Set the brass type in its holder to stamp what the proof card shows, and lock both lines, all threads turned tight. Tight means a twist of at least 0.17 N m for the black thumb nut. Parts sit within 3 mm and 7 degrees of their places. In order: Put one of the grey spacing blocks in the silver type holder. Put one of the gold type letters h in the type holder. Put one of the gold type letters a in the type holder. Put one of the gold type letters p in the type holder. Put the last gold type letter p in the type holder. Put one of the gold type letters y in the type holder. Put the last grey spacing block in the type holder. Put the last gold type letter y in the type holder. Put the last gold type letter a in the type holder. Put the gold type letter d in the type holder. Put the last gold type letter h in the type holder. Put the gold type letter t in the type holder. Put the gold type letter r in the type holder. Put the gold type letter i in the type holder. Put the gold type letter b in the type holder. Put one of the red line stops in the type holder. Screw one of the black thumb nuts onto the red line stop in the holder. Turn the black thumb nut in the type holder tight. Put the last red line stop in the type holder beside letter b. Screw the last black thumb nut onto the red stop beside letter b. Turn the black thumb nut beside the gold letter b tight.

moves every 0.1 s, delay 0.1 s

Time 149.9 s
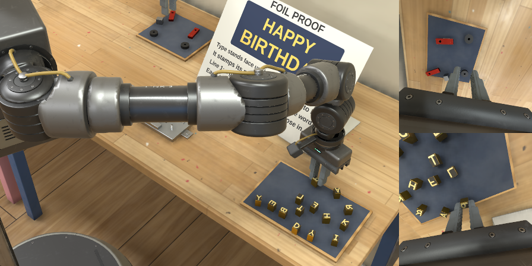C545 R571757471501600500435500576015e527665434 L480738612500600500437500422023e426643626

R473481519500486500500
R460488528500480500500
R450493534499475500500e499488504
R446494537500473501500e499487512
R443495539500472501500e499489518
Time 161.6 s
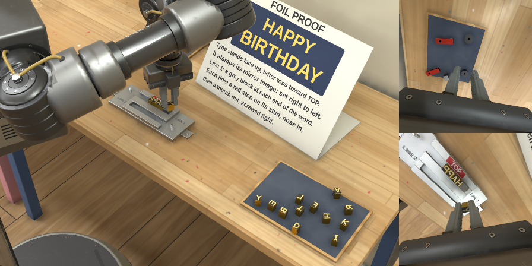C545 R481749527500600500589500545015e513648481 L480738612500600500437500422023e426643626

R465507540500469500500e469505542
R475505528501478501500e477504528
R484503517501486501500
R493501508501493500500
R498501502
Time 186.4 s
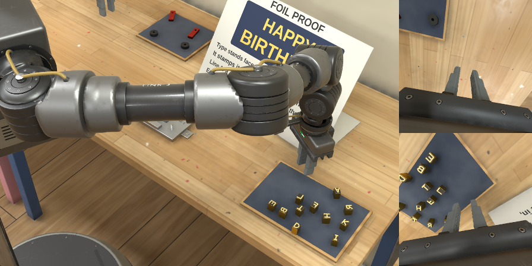C545 R566752471499600500470500595023e526660431 L436739611500600500437500422023e389647643

R532506482500518499500
R520504490499511499500
R509502496499505499500
hold
hold
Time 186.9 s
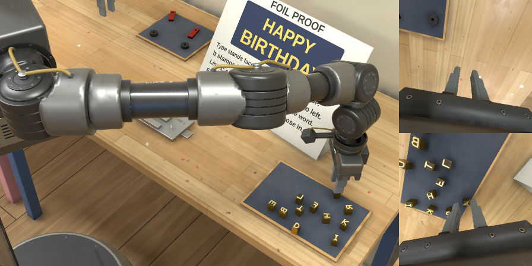C545 R580754463500600500499500600023e527666438 L436739611500600500437500422023e389647643

R500500501
hold
hold
R500505501500498500500
R500510501500497500500
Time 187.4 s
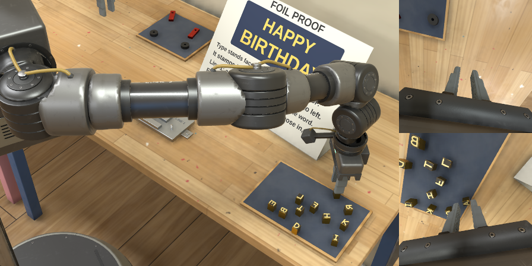C545 R580754463500600500499500600023e527666439 L436739611500600500437500422023e389647643

R499514500
R500514500
R500511500
R500506500
hold
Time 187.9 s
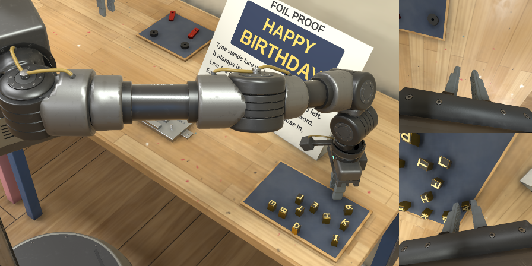C545 R580760463500600500496500600023e527670440 L436739611500600500437500422023e389647643

hold
R500500500
R500500500500500500477
hold
hold
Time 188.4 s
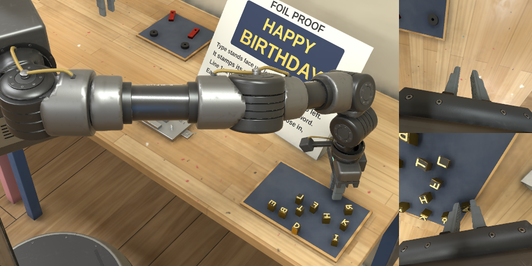C545 R580761463500600500496500600015e526670440 L436739611500600500437500422023e389647643

hold
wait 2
R500490500
R499480500500499500500
R494474504500496500500
R485475509500491500500
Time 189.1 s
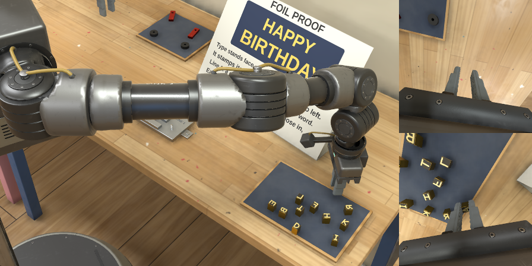C545 R580756463500600500495500600015e527668439 L436739612500600500437500422023e389647643

R471481518500483500500
R458487525500476501500e498479479
R448492531500470501500e498482486
R442493534500466501500e498484493
R440493537500465501500e499489502
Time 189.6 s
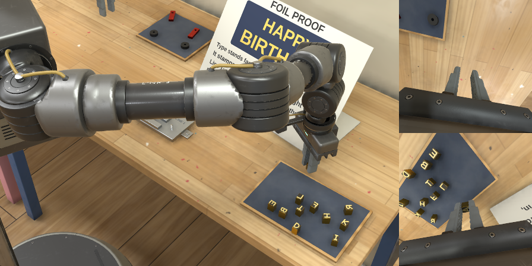C545 R562749474501600500460501592015e526658430 L436739611500600500437500422023e389647643

R439495537500464501500e499490509
R440496537500465501500e499490517
R440498537500465501500e499491524
R440498537500465501500
R439499537500464501500
